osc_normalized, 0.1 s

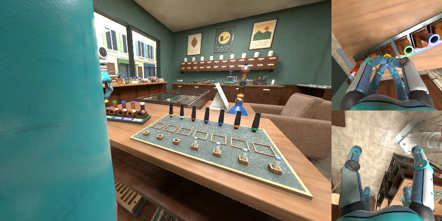R 341 -299 1128, 0 1 -100, 0 100 1, 126, tips 0 -73 123, 72 0 123, 0 72 123, -72 0 123. L 160 756 969, 2 1 -100, 88 -47 1, 4, tips 0 9 122, 9 0 122, 0 -8 123, -9 0 123. Base. Head 58 16. Camera 126 79 1066, 50 82 -28, 85 -53 0

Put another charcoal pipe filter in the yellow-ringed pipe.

[0.000, 0.000, 0.000, 0.000, 0.000, 0.000, -1.00, 0.000, 0.000, 0.000, 0.000, 0.000, 0.000, 0.000, 0.000, 0.000, 0.000, 0.000, 0.000, 0.003, 0.003, -0.003, 0.000, 0.000, 0.000, 1.00, 0.000, 0.000, 0.000, 0.000, 0.000, 0.000, 0.000, 0.000, 0.000, 0.000, 0.000, 0.000, 0.000, 0.000, 0.000, 0.000, 0.000]
